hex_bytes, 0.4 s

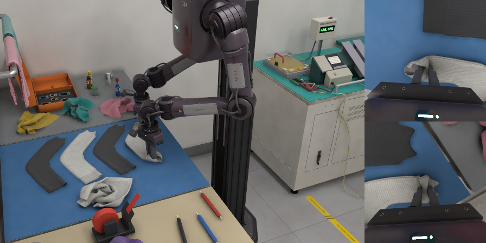R -187 949 1613, 0 100 0, 22 0 98, 16. L -132 949 1362, 0 100 0, -66 0 75, 15. Base. Camera 1744, 0 50 86, 100 1 0

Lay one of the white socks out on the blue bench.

7FE7BC7FF80580B804E7A80383D7FF80C800800E63800800800
